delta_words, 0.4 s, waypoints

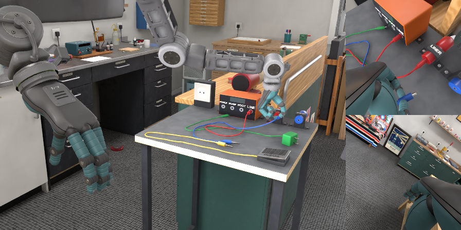R -144 261 492, 0 100 0, 82 0 -57, 96, tips 15 -12 123, 21 106 124, 4 106 125, -13 107 122. L 409 445 1249, 55 81 -21, 58 -55 -61, 0, tips 18 -35 106, 19 -54 109, 7 -45 63, -10 -43 55. Base. Camera 508, 0 33 95, 100 -1 0

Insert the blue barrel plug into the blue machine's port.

R right 0 L right 47 down 19 tipnear 6 ccw 10 tipright 2t504474480i506527476m500501500r500500500 B500500500
